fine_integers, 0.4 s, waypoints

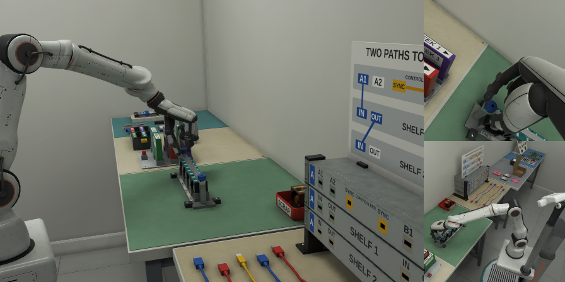R 681 208 100, 4 -1 -100, 98 -20 4, 8, tips 5 45 176, 38 85 179, 9 63 99, -14 58 89, -31 58 80. Base. Camera 120 -1239 530, 41 88 -25, 90 -43 -4
68120,20837,10041,24116,19628,352,811,486,4455,17643,3782,8480,17861,927,6313,9944,-1385,5849,8860,-3090,5776,7975,0,0,0

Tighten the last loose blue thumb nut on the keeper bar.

68136,20828,10041,24117,19550,456,12,1376,5996,17548,3371,6912,17576,927,6302,9857,-1390,5843,8832,-3030,5782,7939,-3,31,-1
